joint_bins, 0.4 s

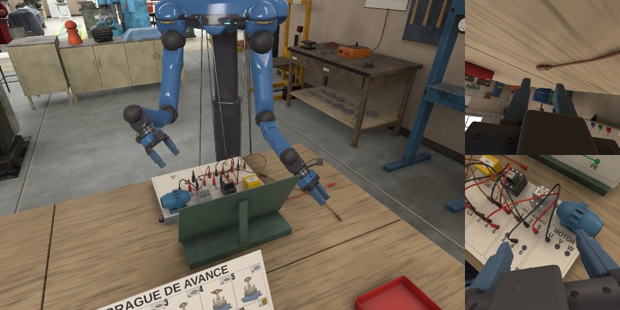R joints 2 23 97 40 -108 -64, 577 -97 217, 12 61 -78, 98 -20 0, 94. L joints 23 11 80 -37 -53 -121, 551 537 64, 37 69 -63, -92 39 -11, 36. Torso joints 781. Base. Camera 1542 363 846, -84 -17 -51, -19 98 -2

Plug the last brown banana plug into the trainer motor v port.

128 128 128 128 128 128 255 131 133 128 141 112 209 96 128 128 128 128
